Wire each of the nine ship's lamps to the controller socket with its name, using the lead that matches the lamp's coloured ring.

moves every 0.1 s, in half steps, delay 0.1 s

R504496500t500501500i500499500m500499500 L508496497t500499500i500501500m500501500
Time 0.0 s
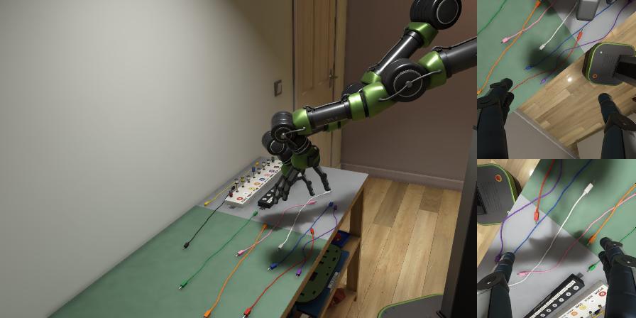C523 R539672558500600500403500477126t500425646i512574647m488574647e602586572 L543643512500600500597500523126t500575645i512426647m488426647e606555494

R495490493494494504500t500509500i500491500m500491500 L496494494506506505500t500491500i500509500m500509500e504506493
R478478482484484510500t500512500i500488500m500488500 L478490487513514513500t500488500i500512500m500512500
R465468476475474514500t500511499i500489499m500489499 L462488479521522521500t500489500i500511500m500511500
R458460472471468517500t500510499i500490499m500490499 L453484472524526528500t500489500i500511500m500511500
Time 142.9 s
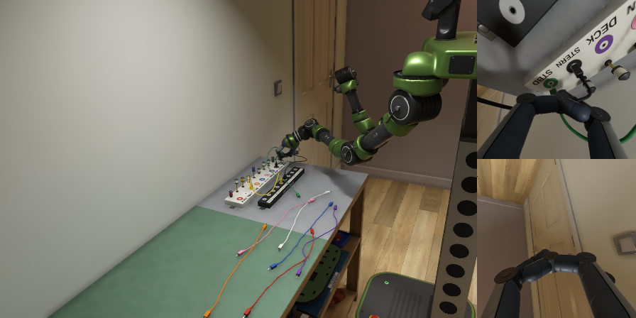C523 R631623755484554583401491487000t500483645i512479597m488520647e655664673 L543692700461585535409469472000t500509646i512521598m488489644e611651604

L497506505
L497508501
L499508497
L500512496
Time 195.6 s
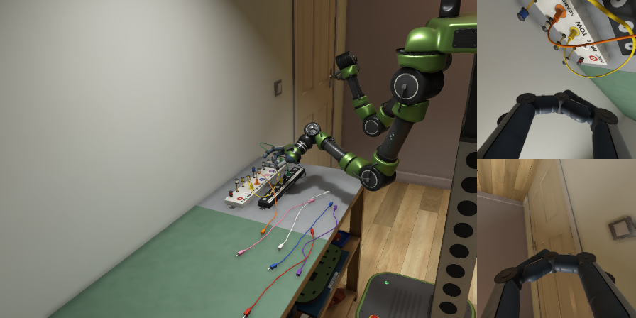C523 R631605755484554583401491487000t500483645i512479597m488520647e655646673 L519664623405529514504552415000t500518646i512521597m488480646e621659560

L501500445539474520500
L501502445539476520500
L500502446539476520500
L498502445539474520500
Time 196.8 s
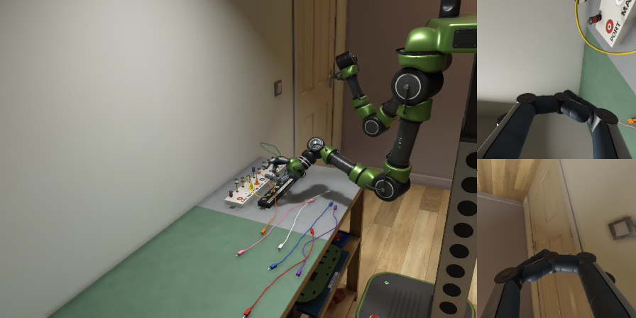C523 R631605755484554583401491487000t500483645i512479597m488520647e655646673 L518664596402499479505595469000t500518646i512521597m488480646e628662548

L497502447540474518500
L496508449540474518500
L497516452538474517500
L499526457538474517500
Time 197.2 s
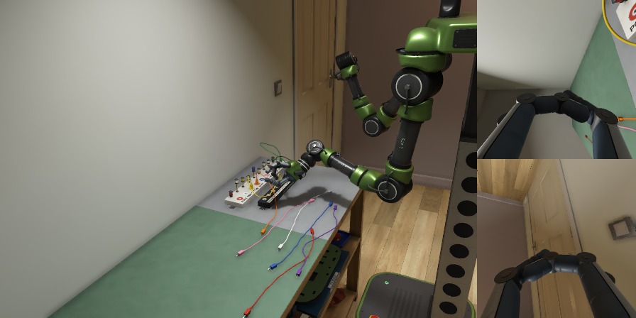C523 R631605755484554583401491487000t500483645i512479597m488520647e655646673 L518665587407496464499600492000t500518646i512521597m488480646e629662547

L499532462538474517500
L498538463539474515500
L499540466539472515500
L498540468539474515500
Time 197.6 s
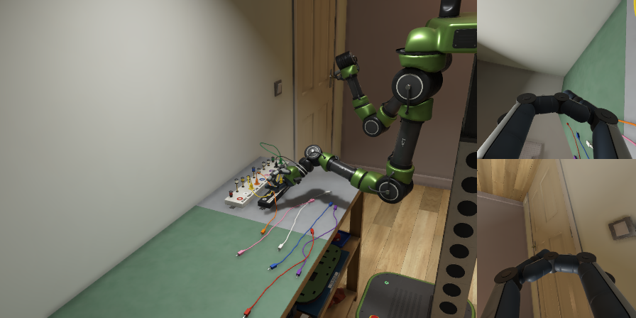C523 R631605755484554583401491487000t500483645i512479597m488520647e655646673 L517670580414497449489599513000t500518646i512521597m488480646e629663546

L498540468539474515500
L499540466539474515500
L499540466541474516500
L499540466542472514500
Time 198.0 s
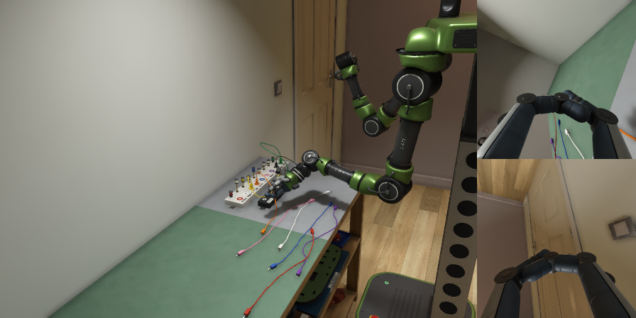C523 R631605755484554583401491487000t500483645i512479597m488520647e655646673 L517677575423502437477592532000t500518646i512521597m488480646e628662546

L496540467540472513500
L497538470540474513500
L497536474540474513500
L496532478540474513500
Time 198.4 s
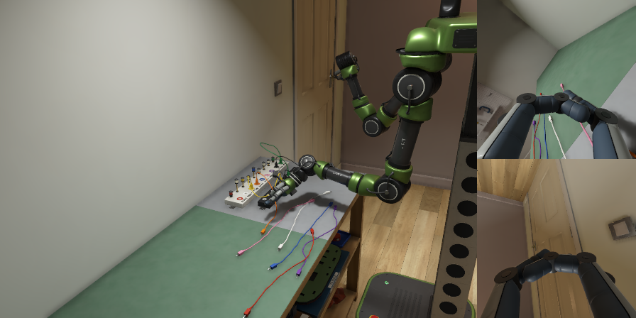C523 R631605755484554583401491487000t500483645i512479597m488520647e655646673 L517684570433513427464580547000t500518646i512521597m488480646e627662547

L496528482540474513500
L494526486540474513500
L496524487540474513500
L496522489540474513500
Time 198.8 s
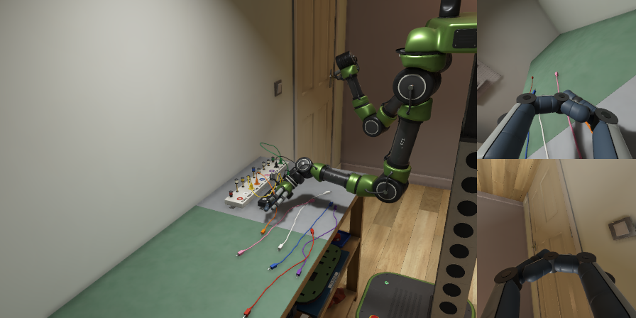C523 R631605755484554583401491487000t500483645i512479597m488520647e655646673 L516689567443525422450565557000t500518646i512521597m488480646e625662548

L496520491541474512500
L496518491541472512500
L495514493541474512500
L496512494538474513500
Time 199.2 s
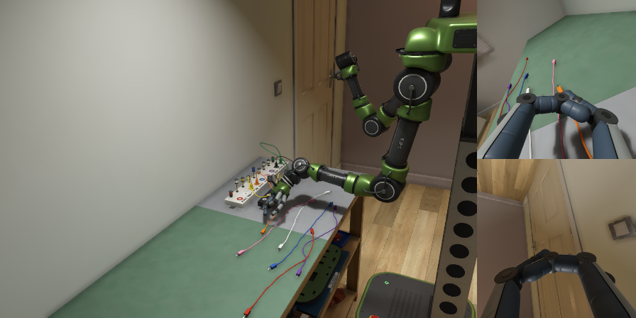C523 R631605755484553583401491487000t500483645i512479597m488520647e655646673 L515693565453540421437547562000t500518646i512521597m488480646e623662548

L498508495529482510500
hold
hold
hold
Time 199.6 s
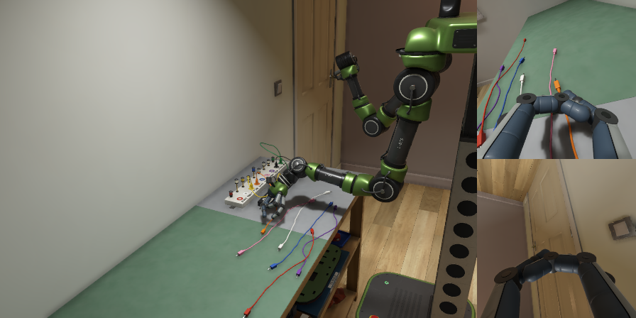C523 R631605755484553583401491487000t500483645i512479597m488520647e655646673 L515695565458550424429534561000t500518646i512521597m488480646e623662548

hold
L486508475
L470518452
L463528444
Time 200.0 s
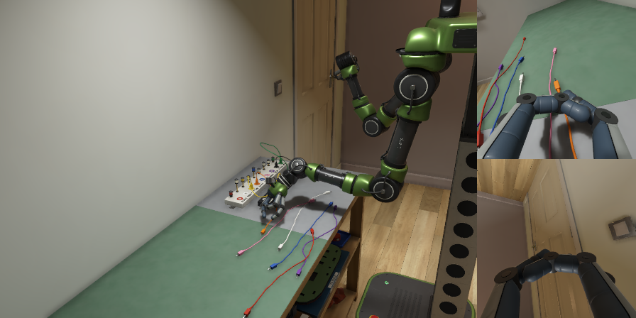C523 R631605755484554583401491487000t500483645i512479597m488520647e655646673 L513696562458549424429534561000t500518646i512521597m488480646e622662548

L470532452
L480532468
L491530482
L497526492
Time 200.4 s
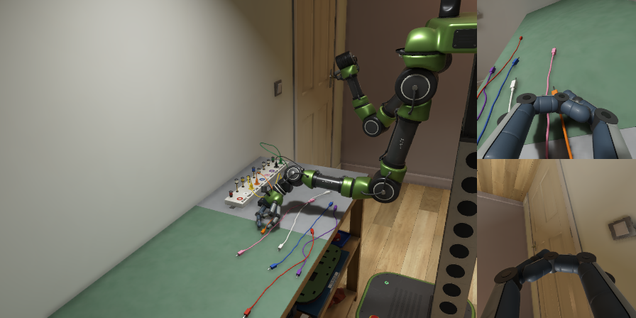C523 R631605755484553583401491487000t500483645i512479597m488520647e655646673 L509701556458550424429534561000t500518646i512521597m488480646e621662547

L500522496
hold
hold
Lt500502500
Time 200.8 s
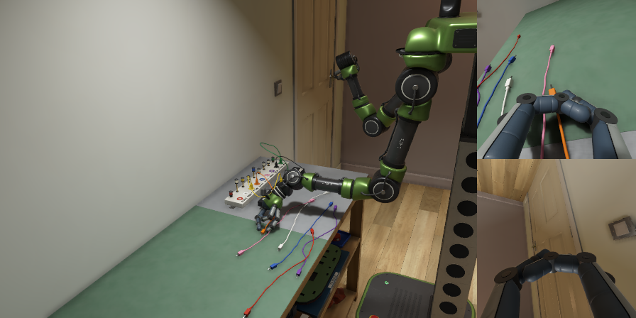C523 R631605755484554583401491487000t500483645i512479597m488520647e655646673 L508703556458549424429534561000t500516645i512521597m488480646e621662547

Lt500503501
Lt500505501
L504506497t500506502
Lt500503501m500515496
Lt500485497m500517495
Lt500483496m500516494
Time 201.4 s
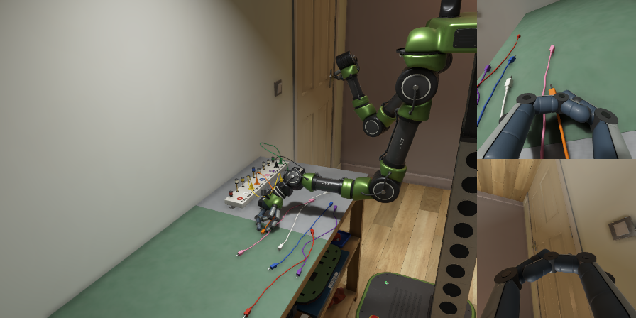C523 R631605755484554583401491487000t500483645i512479597m488520647e655646673 L508704556458549424429533561000t500514645i512521597m488490644e621662547

Lm500514494
Lt500488496m500516493
hold
hold
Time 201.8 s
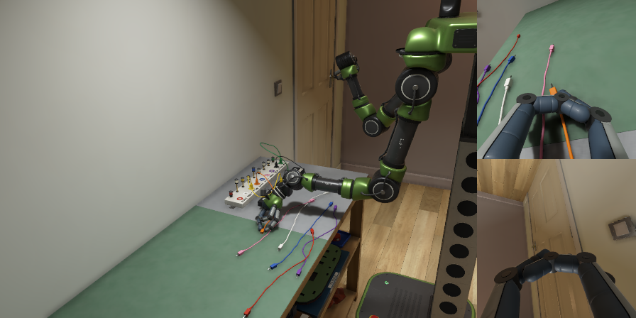C523 R631605755484554583401491487000t500483645i512479597m488520647e655646673 L508704556458549424429534561000t500509645i512521597m488490644e621662547

Lt500489496
hold
hold
L504484497
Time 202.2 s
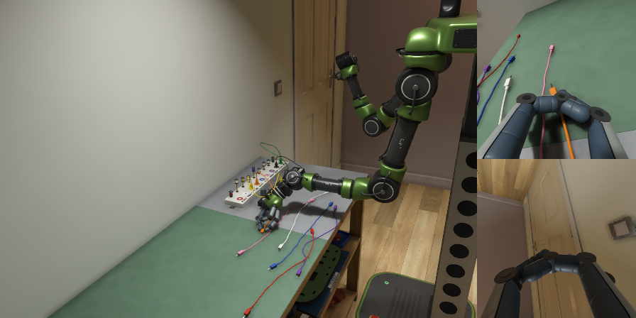C523 R631605755484554583401491487000t500483645i512479597m488520647e655646673 L508704556458549424429534561000t500509646i512521597m488490644e621662547

L504466497499502497500
L502450501487508496500
L504446506474516494500
L505452512466522492500
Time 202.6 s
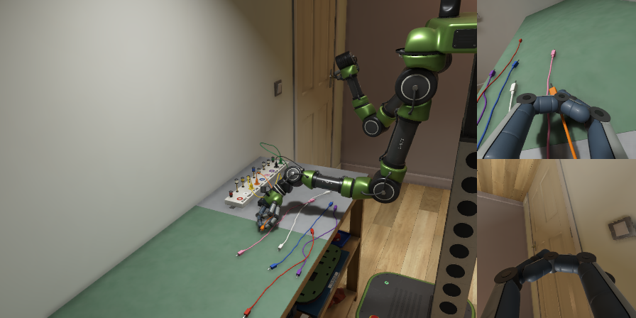C523 R631605755484553583401491487000t500483645i512479597m488520647e655646673 L509698556456546423432539562000t500509646i512521597m488489644e622662547

L505460516462524490500
L504464518461526489500
L505466521459526488500
L505468521459526488500
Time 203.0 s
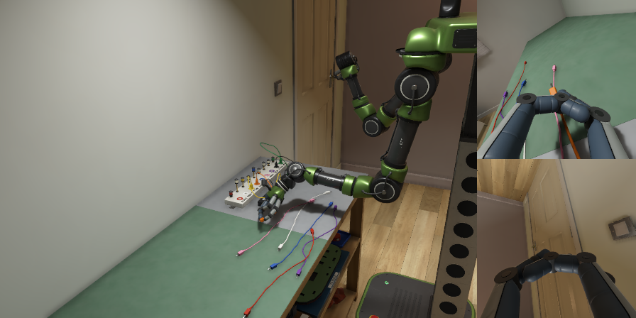C523 R631605755484553583401491487000t500483645i512479597m488520647e655646673 L509691559447531421444556560000t500509646i512521597m488489644e623662547

L507468521459526488500
L505466521459526488500
L507466521459528488500
L505466521459526488500
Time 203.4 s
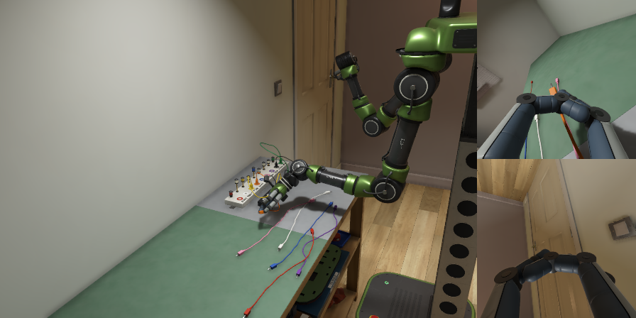C523 R631605755484553583401491487000t500483645i512479597m488520647e655646673 L510685563437517424457573553000t500509646i512521597m488489644e624662547

L505468521459526488500
L505468521461526489500
L505468521460526487500
L505466521460526487500
